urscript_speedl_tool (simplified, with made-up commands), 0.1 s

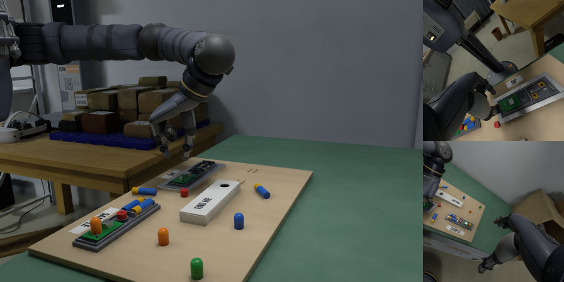R -315 -10 524, 0 100 0, 83 0 -56, 96, tips 15 -12 123, 21 106 124, 4 106 125, -13 107 122, -28 104 102. L -80 204 719, 2 100 -1, 92 -3 -38, 14, tips 15 -27 124, 15 -67 125, 7 -44 67, -10 -41 60, -21 -40 54. Camera 286, -1 24 97, 100 3 0

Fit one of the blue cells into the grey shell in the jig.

right: speedl(in_tool([0.000, 0.000, 0.000, 0.00, 0.00, 0.00]), a=5)
right: rq_move(0)
right: set_thumb([0.000, 0.000, 0.000])
right: set_index([0.000, 0.000, 0.000])
right: set_middle([0.000, 0.000, 0.000])
right: set_ring([0.000, 0.000, 0.000])
right: set_little([0.000, 0.000, 0.000])
left: speedl(in_tool([-0.166, -0.100, -0.005, 0.01, 0.01, -0.33]), a=5)
left: rq_move(151)
left: set_thumb([0.000, 0.036, 0.000])
left: set_index([0.000, -0.041, 0.000])
left: set_middle([0.000, 0.000, 0.000])
left: set_ring([0.000, 0.000, 0.000])
left: set_little([0.000, 0.000, 0.000])
